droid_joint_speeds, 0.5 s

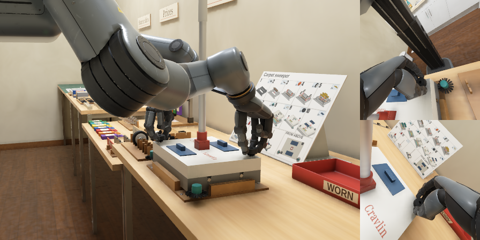R joints 19 35 -47 106 16 -60 36, 546 -90 922, 0 0 -100, 93 36 0, 22, tips 16 28 123, 25 66 124, 6 66 124, -13 41 65. L joints 43 52 -64 107 99 -86 -101, 387 137 920, -1 0 -100, 92 39 -1, 22, tips 17 -28 124, 25 -66 125, 6 -66 125, -13 -40 65. Torso joints 797. Base. Camera 83 -846 1130, 34 93 -16, 94 -35 0

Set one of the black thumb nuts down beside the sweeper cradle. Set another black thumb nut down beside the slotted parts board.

[0.62, 0.36, -0.21, -0.31, 2.04, 0.20, -2.38, 0.93, 0.001, 0.004, 0.000, 0.000, -0.003, -0.001, 0.000, 0.000, 0.000, 0.000, 0.000, -0.008, -0.52, 0.48, 0.27, 0.50, -0.32, 1.08, 1.48, 0.93, 0.001, -0.007, -0.002, 0.000, 0.000, 0.000, 0.000, 0.003, -0.001, 0.000, 0.000, -0.009, -0.002, 0.000, 0.000, 0.000]
